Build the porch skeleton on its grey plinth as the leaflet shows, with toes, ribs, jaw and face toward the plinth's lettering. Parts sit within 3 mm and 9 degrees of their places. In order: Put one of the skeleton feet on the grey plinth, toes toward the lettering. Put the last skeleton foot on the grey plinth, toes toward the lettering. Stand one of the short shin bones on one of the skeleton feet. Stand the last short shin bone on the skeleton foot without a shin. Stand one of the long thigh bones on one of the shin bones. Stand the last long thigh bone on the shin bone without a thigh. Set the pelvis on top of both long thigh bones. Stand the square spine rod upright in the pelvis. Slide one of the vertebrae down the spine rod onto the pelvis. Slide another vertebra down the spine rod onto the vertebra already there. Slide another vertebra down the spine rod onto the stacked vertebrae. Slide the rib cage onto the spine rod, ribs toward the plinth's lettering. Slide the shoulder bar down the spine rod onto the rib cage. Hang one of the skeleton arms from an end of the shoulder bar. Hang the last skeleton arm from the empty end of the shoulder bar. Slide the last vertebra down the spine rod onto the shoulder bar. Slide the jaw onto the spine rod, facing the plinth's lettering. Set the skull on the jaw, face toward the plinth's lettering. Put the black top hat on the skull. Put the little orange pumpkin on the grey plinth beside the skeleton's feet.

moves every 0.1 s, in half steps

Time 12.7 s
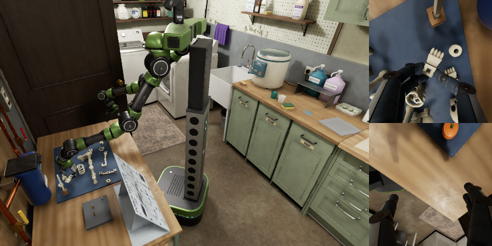C534 R362740610500600500404500528126t500425646i512574647m488574647e428659628 L326754477503600500400503497011t500513644i512481647m488490645e419675512

Li500508497m500501500
Lt500495498m500500501
Lt500496499i500507498m500499500
L504496501t500497499i500507498
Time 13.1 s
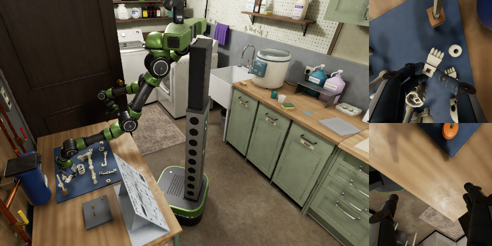C534 R362740610500600500404500528126t500425646i512574647m488574647e428659628 L326754477503600500400503497011t500513645i512481647m488489645e419675512

L511488505498500499500
L524474505494504498500t500497499
L547456491481518494500i500509497
L568442469466536487500
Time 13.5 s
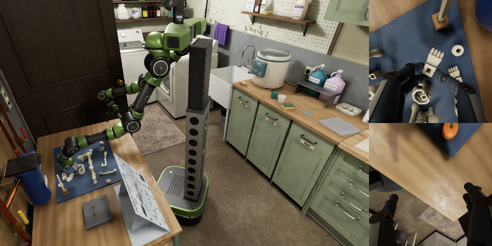C534 R362741610500600500404500528126t500425646i512574647m488574647e428659628 L331750477504600494400505502012t500514645i512481647m488489645e423677514

L579432434452554481500t500496499i500510497m500501500
L578432409441568475500i500509497
L567432391436576470500t500495498
L556434386435582467500i500507498
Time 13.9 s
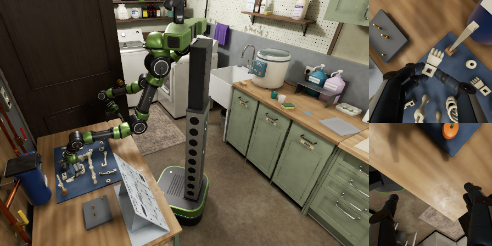C534 R363740610500600500404500528126t500425646i512574647m488574647e428659628 L343739461508591459409524535011t500514645i512481647m488490645e431682516

L546434386436584463500
L539434395441586461500t500496499i500506498m500499500
L530436403443586459500t500497499
L524438409447586456500i500507498
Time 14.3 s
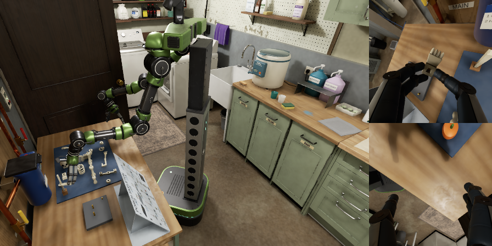C534 R362740610500600500404500528126t500425646i512574647m488574647e428659628 L349728442498571429442557559012t500514645i512481647m488489645e434683515

L517444417452588454500i500508498
L512448426454588452500
L509456436459590450500
L509466444464590447500
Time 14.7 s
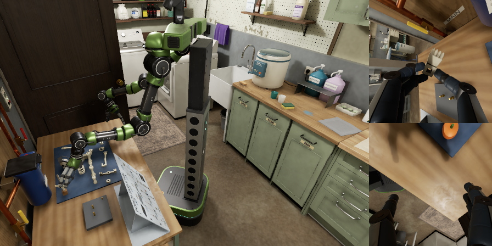C534 R362740610500600500404500528126t500425646i512574647m488574647e428659628 L350720429475554420493581558012t500515645i512482647m488489645e436683514

L512476454469590444500
L516486461474590442500
L520496469479590439500
L527506475483590438500
